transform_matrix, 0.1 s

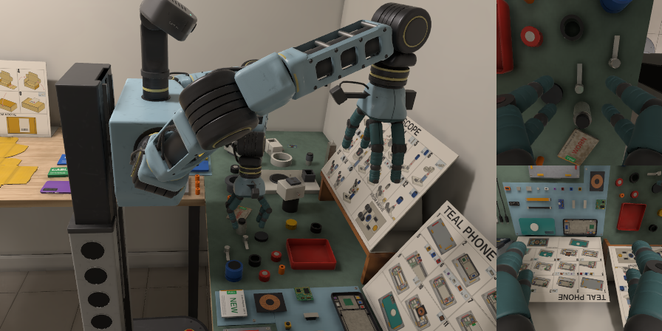R 442 -359 1227, 0 0 -100, 0 100 0, 112, tips 19 -66 131, 19 66 131, -19 66 131, -19 -66 131. L 292 -48 876, 0 -18 -98, -100 -2 0, 55, tips 19 36 131, 19 -36 131, -19 -35 131, -19 35 131. Base. Camera 116 -973 1530, 16 88 -46, 99 -14 7
right matrix: -1.000 0.000 -0.002 0.442 0.000 1.000 0.002 -0.359 0.002 0.002 -1.000 1.227; gripper: 0.112; thumb: 0.019 -0.066 0.131; index: 0.019 0.066 0.131; middle: -0.019 0.066 0.131; ring: -0.019 -0.066 0.131
left matrix: 0.016 -1.000 -0.002 0.292 -0.984 -0.016 -0.176 -0.048 0.175 0.005 -0.984 0.876; gripper: 0.055; thumb: 0.019 0.036 0.131; index: 0.019 -0.036 0.131; middle: -0.019 -0.035 0.131; ring: -0.019 0.035 0.131
base: 0.000 0.000 0.000

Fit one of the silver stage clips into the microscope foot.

right matrix: -1.000 -0.001 -0.001 0.442 -0.001 1.000 0.001 -0.359 0.001 0.001 -1.000 1.227
left matrix: 0.008 -1.000 -0.004 0.292 -0.985 -0.007 -0.175 -0.051 0.174 0.005 -0.985 0.856; gripper: 0.037; thumb: 0.019 0.024 0.131; index: 0.019 -0.024 0.131; middle: -0.019 -0.023 0.131; ring: -0.019 0.023 0.131
